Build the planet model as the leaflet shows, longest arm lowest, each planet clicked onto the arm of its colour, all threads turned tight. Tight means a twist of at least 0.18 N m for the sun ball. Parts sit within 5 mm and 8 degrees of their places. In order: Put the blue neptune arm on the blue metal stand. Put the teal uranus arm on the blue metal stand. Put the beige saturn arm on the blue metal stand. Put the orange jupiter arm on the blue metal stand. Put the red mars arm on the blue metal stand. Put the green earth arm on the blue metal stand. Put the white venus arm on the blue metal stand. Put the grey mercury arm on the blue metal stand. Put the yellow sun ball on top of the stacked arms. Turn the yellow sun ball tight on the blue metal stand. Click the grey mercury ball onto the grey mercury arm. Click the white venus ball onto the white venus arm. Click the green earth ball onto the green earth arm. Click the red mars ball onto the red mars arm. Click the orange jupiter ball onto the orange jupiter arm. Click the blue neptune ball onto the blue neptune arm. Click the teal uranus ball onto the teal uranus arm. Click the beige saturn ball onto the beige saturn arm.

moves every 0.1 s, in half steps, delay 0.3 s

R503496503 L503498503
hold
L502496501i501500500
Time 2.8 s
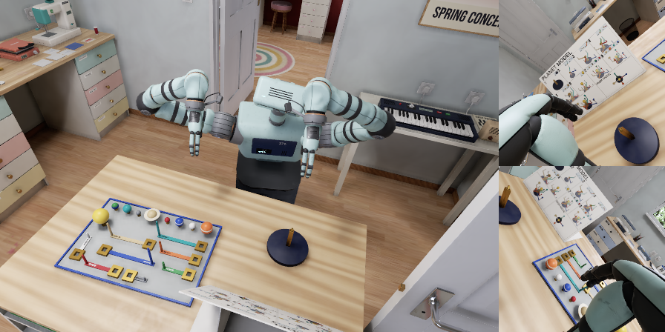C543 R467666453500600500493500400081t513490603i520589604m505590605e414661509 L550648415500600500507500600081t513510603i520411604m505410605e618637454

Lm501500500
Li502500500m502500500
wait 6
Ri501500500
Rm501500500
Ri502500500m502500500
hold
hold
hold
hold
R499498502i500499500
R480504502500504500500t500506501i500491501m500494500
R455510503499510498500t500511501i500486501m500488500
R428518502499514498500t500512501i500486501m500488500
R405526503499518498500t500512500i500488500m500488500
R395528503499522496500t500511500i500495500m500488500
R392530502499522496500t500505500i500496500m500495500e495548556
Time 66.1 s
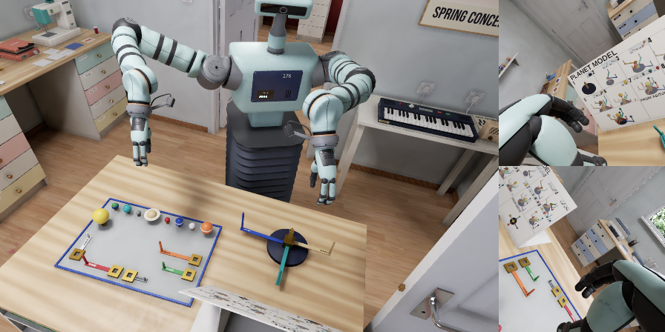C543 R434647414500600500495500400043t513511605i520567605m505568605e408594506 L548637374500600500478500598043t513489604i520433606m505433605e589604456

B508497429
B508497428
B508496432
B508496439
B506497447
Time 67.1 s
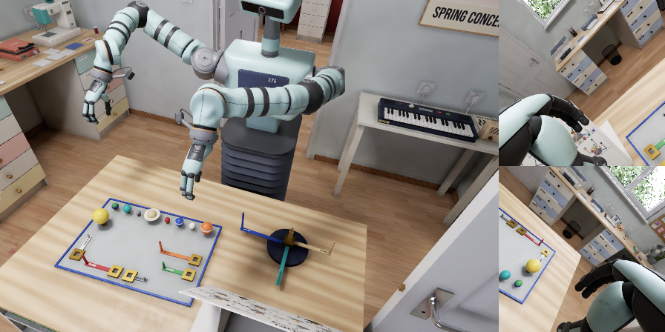C543 R388647462500600500452500412043t513511605i520567605m505568605e406594556 L472637376500600500524500597043t513489604i520433606m505433605e546603431

L503498501
hold
hold
hold
hold
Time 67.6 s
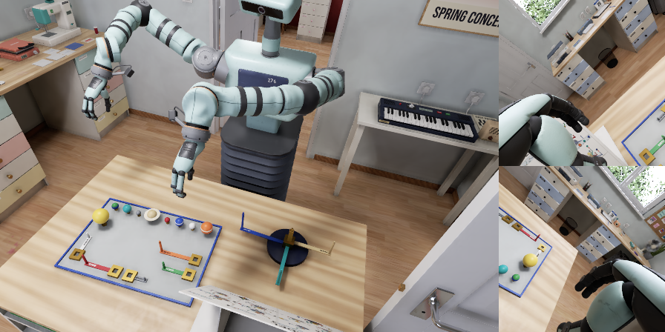C543 R387647465500600500450500414043t513511605i520567605m505568605e406594559 L469637377500600500526500597043t513489604i520433606m505433605e543603431

hold
R503500501 L504502502
R503512501e501508495 L503512501e495526496
R503524501e505516492 L503526501e497546490
R502534499e506526491 L503538501e498556485
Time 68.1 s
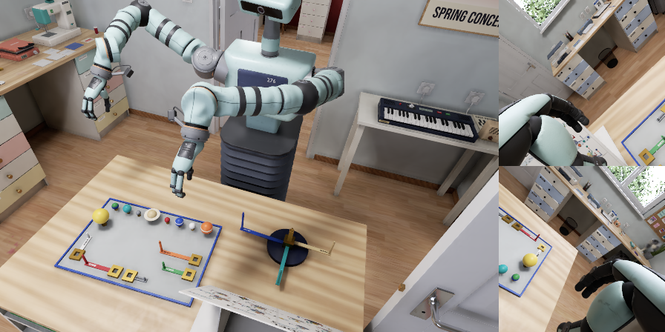C543 R387647465500600500450500414043t513511605i520567605m505568605e406594559 L469637377500600500526500597043t513489604i520433606m505433605e543603431

R502540499500500500500e506526491 L503544501e501558483
R503548501e507526489 L504548500500500500500e501560483
R504540502e508524490 L504542500e500554484
R504536502e508526490 L504538502e498550485
R502534503500500500500e507526489 L503534505e498548485
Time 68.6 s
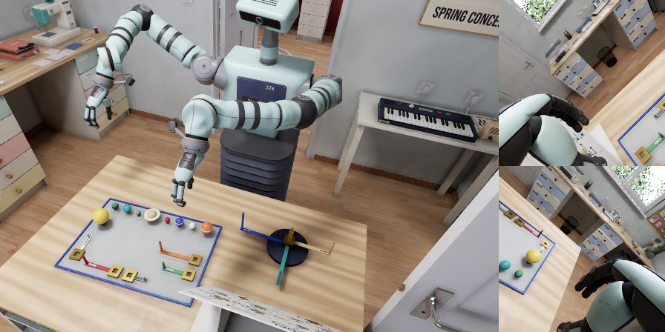C543 R387656464500600500450500414043t513511605i520567605m505568605e408599557 L469646376500600500526500597043t513489604i520433606m505433605e544615427

R501534502e507524489 L504534502e498548485
R503532501e507524489 L503534501502500499500e498544485
R503532501e510526489 L503532501e498544485
R504534502e512528488 L504534502e500548481
R504536502e512530488 L504538502e502550480
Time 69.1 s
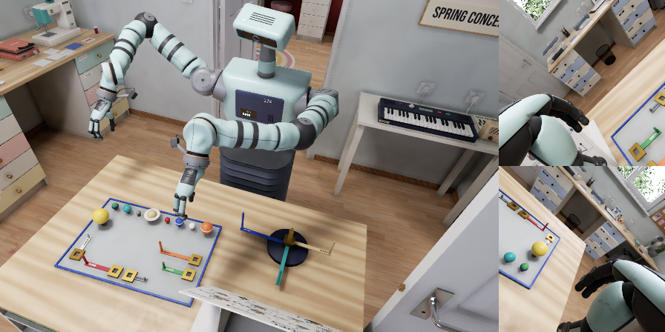C543 R386668464500600500450501414043t513511605i520567605m505568605e411604555 L469658376500600500526500597043t513489604i520433606m505433605e545629422

R503540501502500499500e509532488 L504540502e502552480
R503538501e509532488 L502538503e500552481
R502536503500500500500e512532488 L501536502e500550481
R502534503e513534490 L504534502e500548481
R504536502e513536490 L505536504e501550478
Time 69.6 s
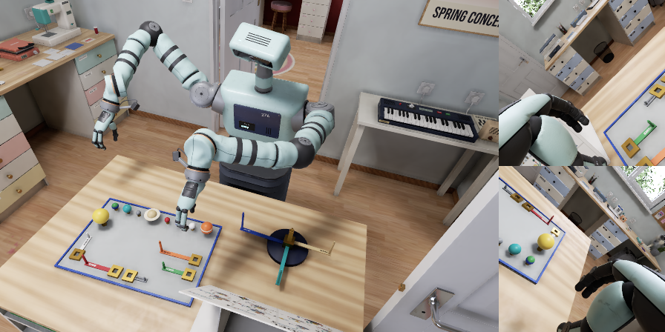C543 R387679464500600501450501414043t513511605i520567605m505568605e415612553 L469670376501600501526499597043t513489604i520433606m505433605e546642417

R504536502e514538492 L505534504e499548479
R502528503498500501500e514542496 L504526502e499544479
R502516503e514540501 L502514503498500501500e497534483
R503506505e507524500 L503502505
R503496505 L506494506
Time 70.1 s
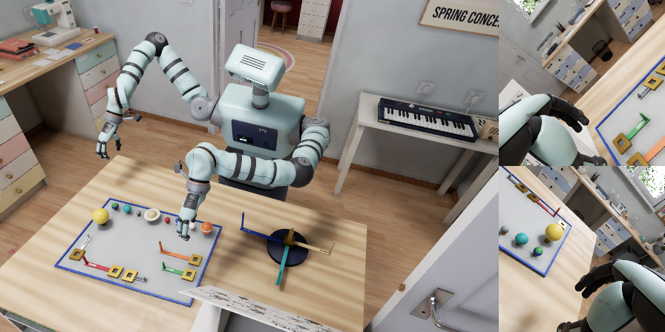C543 R387690464500600501450501414043t513511605i520567605m505568605e419621551 L469680376501600501526499597043t513489604i520433606m505433605e547656411

hold
hold
hold
R502500499
L503512501
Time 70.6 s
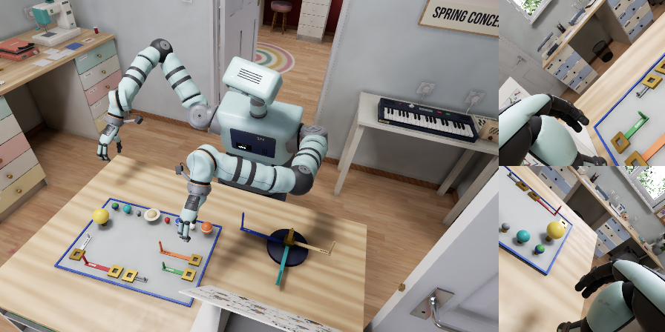C543 R387692465500600500450500414043t513511605i520567605m505568605e422626552 L469682377500600500526500597043t513489604i520433606m505433605e547659408

L508532502
L512556500
L512578500501500502500
L510590501
L505590501
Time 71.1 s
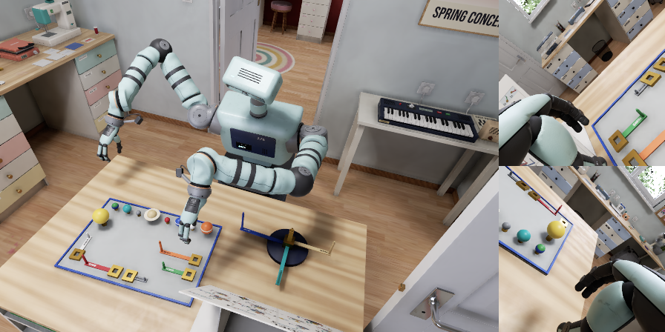C543 R387692465500600500450500414043t513511605i520567605m505568605e422626552 L470686377500600500526500597043t513489604i520433606m505433605e548661408

L503574501
L504556502
L502534503
hold
hold
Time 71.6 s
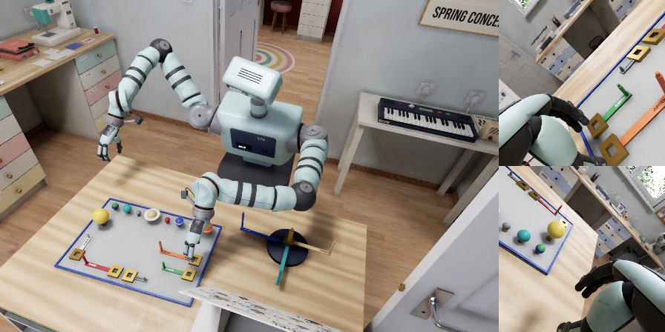C543 R387692465500600500450500414043t513511605i520567605m505568605e422626552 L471708376500600500526500597043t513489604i520433606m505433605e552675405

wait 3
L503498501
hold
hold
L504514502
L504528502
L504528502
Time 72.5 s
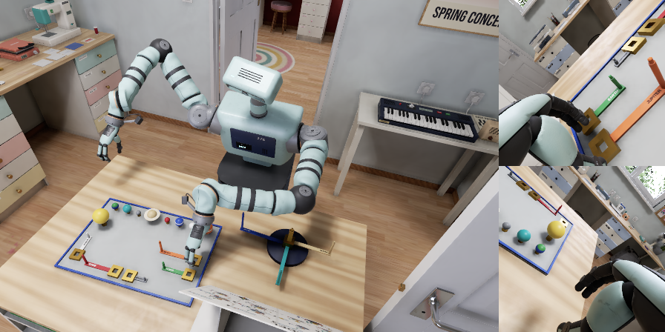C543 R387692465500600500450500414043t513511605i520567605m505568605e422626552 L471713377500600500526500597043t513489604i520433606m505433605e552677405

L504522502
L503512505
L504502507
L504498507
hold
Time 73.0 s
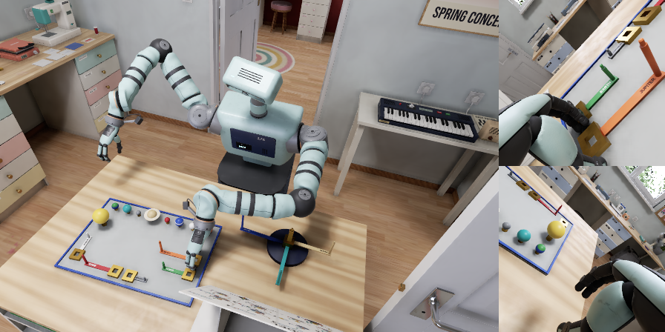C543 R387692465500600500450500414043t513511605i520567605m505568605e422626552 L471720377500600500526500597043t513489604i520433606m505433605e553681405

L503500501
L503502501
hold
hold
Lt500497500i500503500m500503500
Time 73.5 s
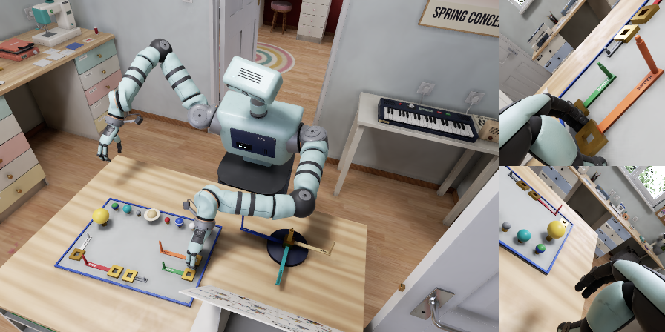C543 R387692465500600500450500414043t513511605i520567605m505568605e422626552 L472721377500600500526500597044t513489604i520433606m505433605e553682405

Lt500495500i500505500m500505500
Lt500495500i500505500
Lt500495500i500506500m500505500
Lt500496500i500506500m500505500
Lt500496500i500506500m500505500
Lt500501500i500502500m500501500
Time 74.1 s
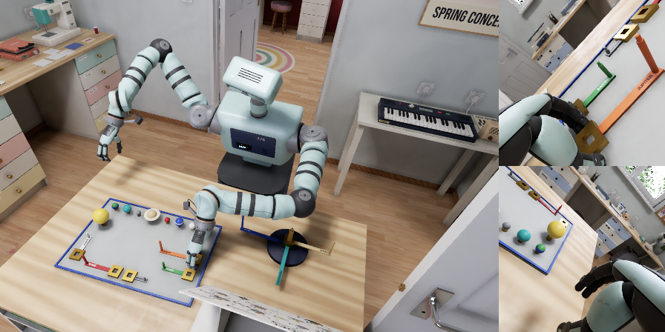C543 R387692465500600500450500414043t513511605i520567605m505568605e422626552 L472721378500600500526500597035t513485604i520437606m505437605e553682405

Lt500493499i500504499m500502499
Lt501485497i499507498m500505498
Lt501479495i499510497m500508497
Lt502481495
Lt502481495i499511497m500509497
hold
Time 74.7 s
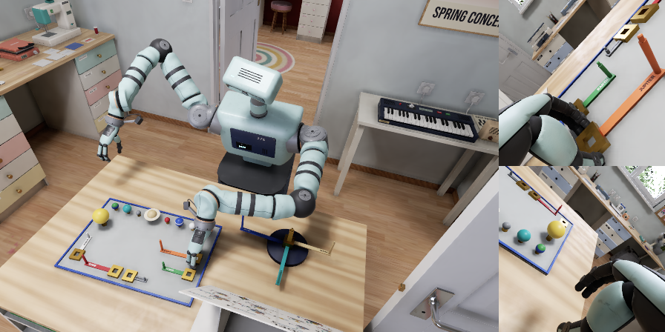C543 R387692465500600500450500414043t513511605i520567605m505568605e422626552 L472721378500600500526500597030t513483604i520440606m505440605e553682405

hold
L505492504499508498500
L507486508499518498500
L511476510498532501500
L514470512501544502500
R504496502 L516462516501556502500
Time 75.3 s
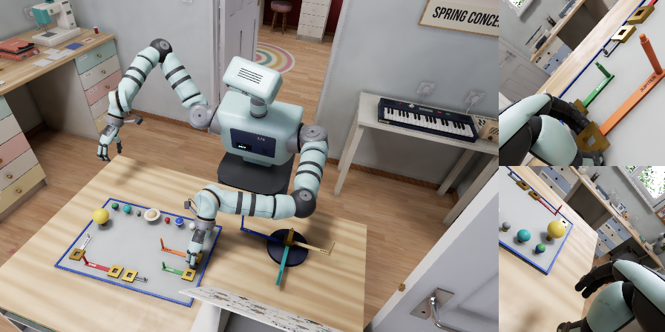C543 R387692465500600500450500414043t513511605i520567605m505568605e422626552 L472720378501600500530500595029t513482604i520441605m506440605e554682405

L519458519500564500500
L519458519500566500500
L517456520502566499500
L517456520502566499500
L519456519501568502500
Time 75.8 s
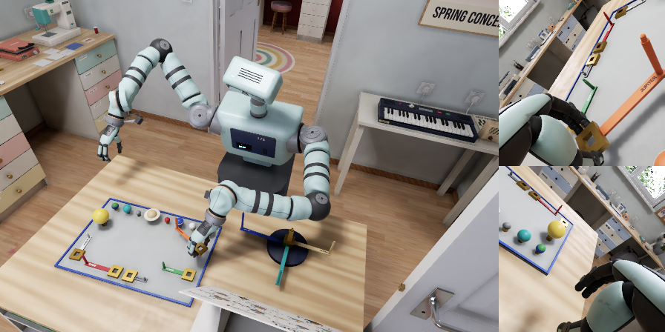C543 R387692465500600500450500414043t513511605i520567605m505568605e422626552 L475712382500600499572500570029t513482604i520441605m506440605e565682403

L519456519503568501500
L519456519502566499500
L519456519500566500500
L517456520502568499500
L517456520502568499500t503481495
